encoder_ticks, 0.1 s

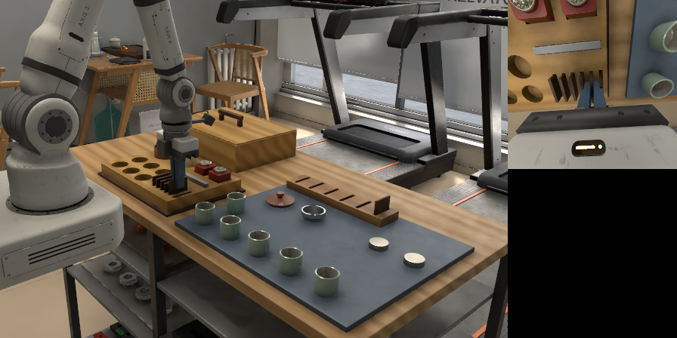R joints -2 21 143 1 15 3, 375 10 63, 0 0 -100, -3 -100 0, 5. Torso joints 505. Base. Camera -321 -987 554, 64 68 -35, 73 -68 2
2028,2292,3679,2056,2222,2082,5,505,0,0,2048

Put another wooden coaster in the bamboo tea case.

2028,2302,3680,2056,2210,2082,0,504,0,0,2048
